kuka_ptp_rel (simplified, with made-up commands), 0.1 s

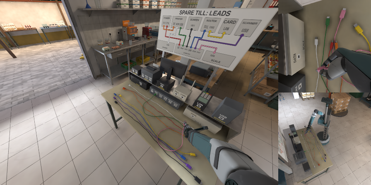R joints -68 42 102 -3 155, 313 623 92, 12 96 -27, 24 -29 -93, 0, tips 13 39 123, 17 57 126, 6 39 69. Torso joints 657. Base. Head 89 42. Camera -58 257 765, 2 74 -67, 100 -2 0

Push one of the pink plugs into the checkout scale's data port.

PTP_REL {A1 -0.23, A2 0.12, A3 0.51, A4 -1.54, A5 -3.45}
